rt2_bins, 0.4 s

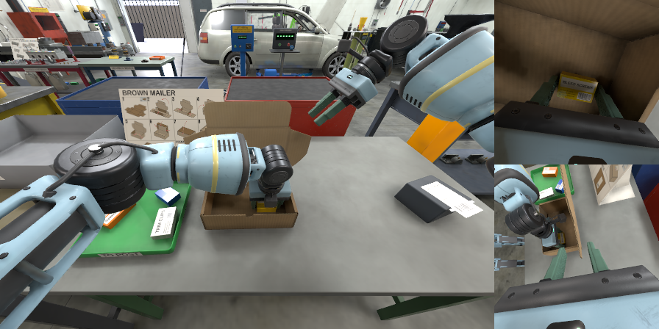R 635 -189 276, -2 64 -76, 100 2 0, 40. L 531 -62 18, 17 0 -99, 3 -100 0, 70. Base. Head 0 41. Camera 214 0 472, 75 0 -66, 0 -100 0

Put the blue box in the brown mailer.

0 128 128 128 128 128 128 162 128 129 163 128 128 128 93 128 128 128 128 128
